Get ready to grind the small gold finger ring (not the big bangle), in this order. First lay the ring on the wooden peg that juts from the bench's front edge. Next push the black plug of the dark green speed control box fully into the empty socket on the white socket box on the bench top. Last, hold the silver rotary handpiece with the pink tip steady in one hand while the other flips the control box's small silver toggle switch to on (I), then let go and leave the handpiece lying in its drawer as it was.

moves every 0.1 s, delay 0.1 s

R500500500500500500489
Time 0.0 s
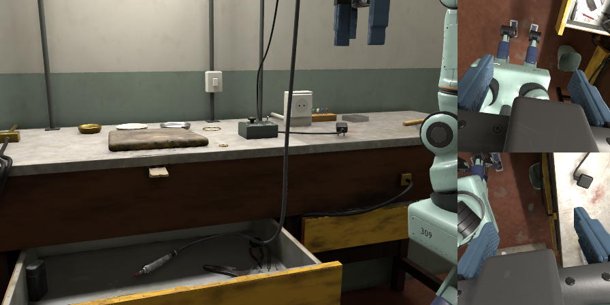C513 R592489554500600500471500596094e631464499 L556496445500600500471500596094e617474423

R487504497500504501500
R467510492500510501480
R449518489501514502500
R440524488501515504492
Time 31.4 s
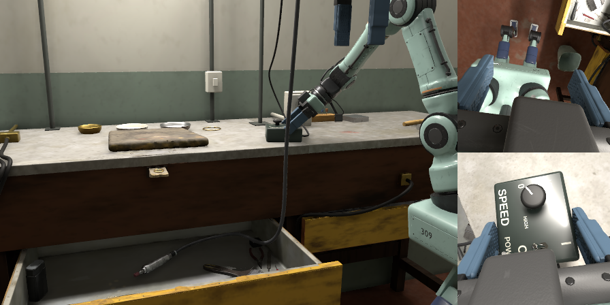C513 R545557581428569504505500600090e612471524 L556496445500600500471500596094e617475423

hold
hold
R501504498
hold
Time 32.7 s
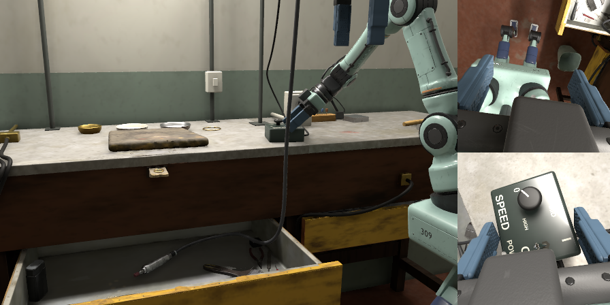C513 R546555581428569503504500600094e613470523 L556496445500600500471500596094e617475423

R488470483491509506492
R469479478486513509500
R454486474483516510493
R445492471481518510500
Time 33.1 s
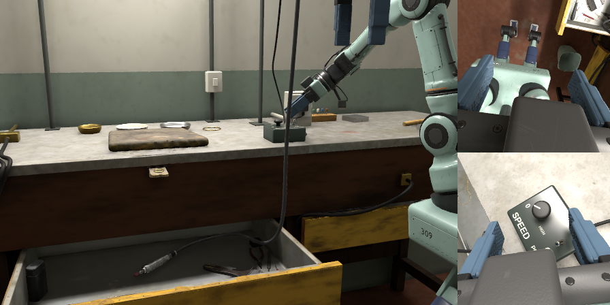C513 R544544576424565504512508599082e616467516 L557496445500600500471500596094e617475423

R441496468479518509492
R441500466478519508500
R441504466477519507492
R443508465475519505500
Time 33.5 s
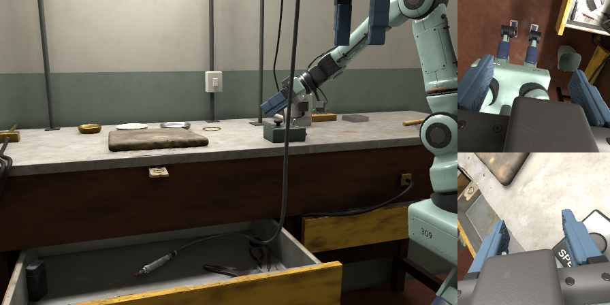C513 R525543567419558506530532590067e615468517 L556496445500600500471500596094e617475423

R444511464474519504491
R445514463472519502500
R447515462471520501494
R450517460469520499500
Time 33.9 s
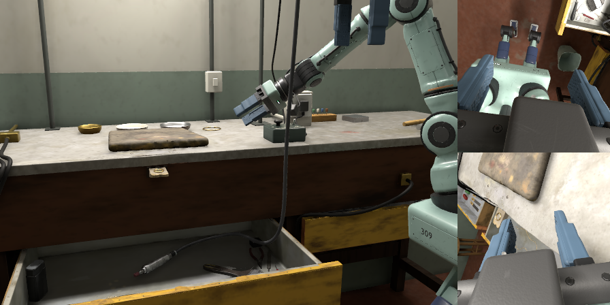C513 R505546555417555508545558568050e609471522 L556496445500600500471500596094e617475423

R452518458467519498500
R456518457466518496500
R459516456466517495500
R463513456465515494500
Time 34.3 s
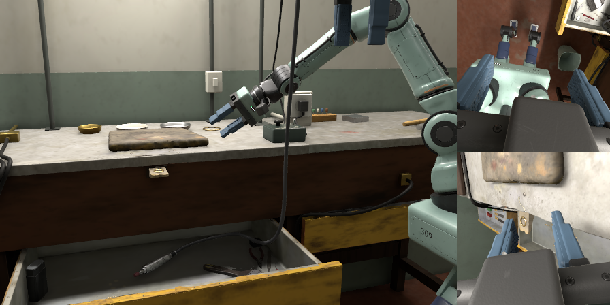C513 R489552542419558505557576531044e599477528 L556496445500600500471500596094e617475423

R467511457464514493500
R471508457464514493500
R475504458466512492500
R483502469476508494500
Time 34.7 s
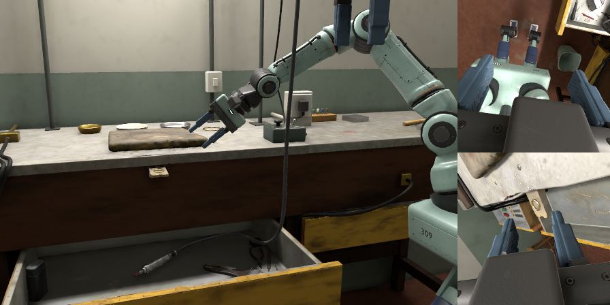C513 R477556528423564494564576489044e590486535 L556496445500600500471500596094e617475423

R491500483487504497500
hold
hold
hold
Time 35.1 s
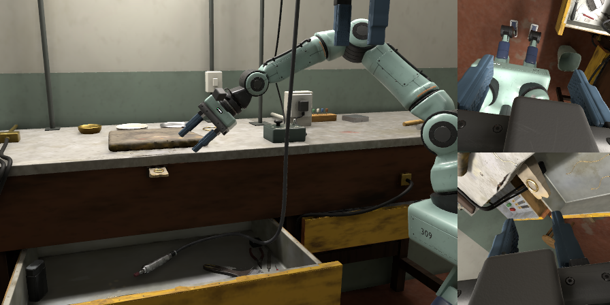C513 R472556520426565486566568468044e585491537 L556496445500600500471500596094e617475423

hold
R500501500
Re500504507
Re501508513
Re501512518
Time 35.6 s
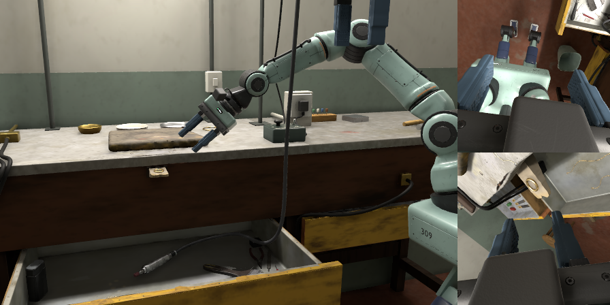C513 R472556520426565486566568469044e585491538 L556496445500600500471500596094e617475423

Re501515519
Re501518520
R500500500e501521522
Re500524524
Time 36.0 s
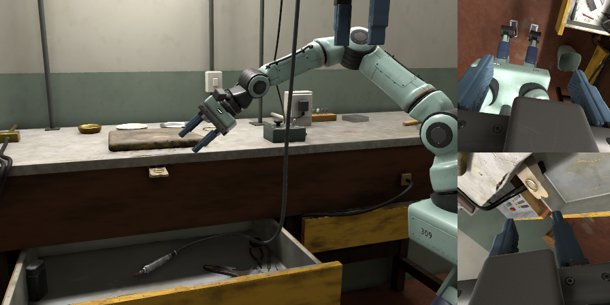C513 R472556520426565486566568469044e586496544 L556496445500600500471500596094e617474423

Re499529525
Re498533525
Re497539525
Re497535520
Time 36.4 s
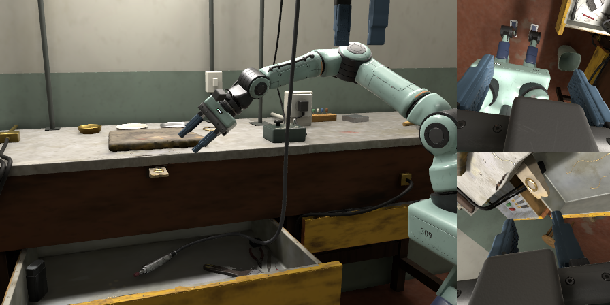C513 R472556520426565486566568469044e586505552 L556496445500600500471500596094e617474423

hold
hold
hold
hold
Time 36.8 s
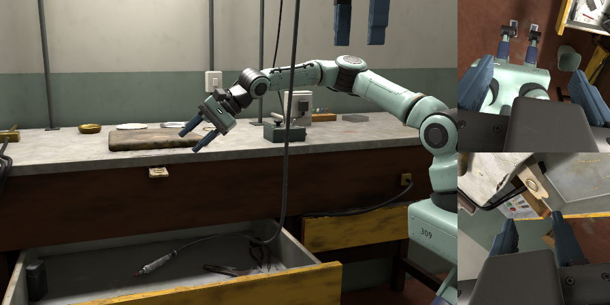C513 R472556520425565486566568468044e585513557 L556496445500600500471500596094e617474423

hold
R500501500 L500501500
R501507500e503491493 L501506500e499508500
R502515500e505488485 L501514500e498518501
R502524501e505490478 L501524500e499529506
